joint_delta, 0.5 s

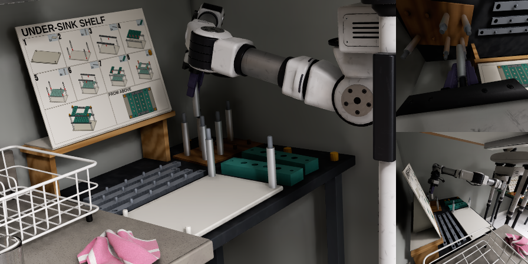R joints -11 104 90 67 96 87 114, 893 -231 1060, 34 6 -94, -18 98 0, 18. Torso joints 661. Base. Camera -320 1098 1406, 65 -72 -25, -75 -65 -9

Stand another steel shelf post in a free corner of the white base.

R329502503655498502391482 B500500500
